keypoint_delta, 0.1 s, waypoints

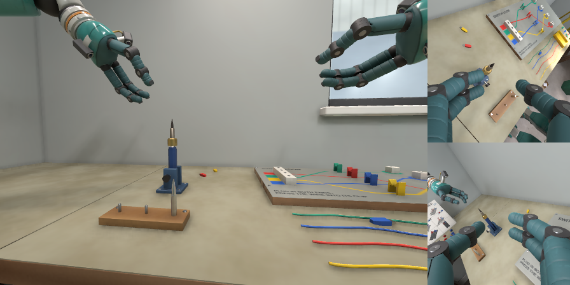R 210 -117 299, -78 22 59, 62 43 65, 31, tips 0 -27 146, 12 21 147, -12 21 147. L -156 -97 360, 68 72 15, 56 -37 -74, 42, tips 0 32 144, 12 -27 145, -12 -27 145. Base. Camera 122, 0 6 100, 100 0 0

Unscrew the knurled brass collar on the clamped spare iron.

R468499518504520491479506469t500513496i500488497m500488497 L521492506486517496470518495t500502501i500494501m500494501 B500500500
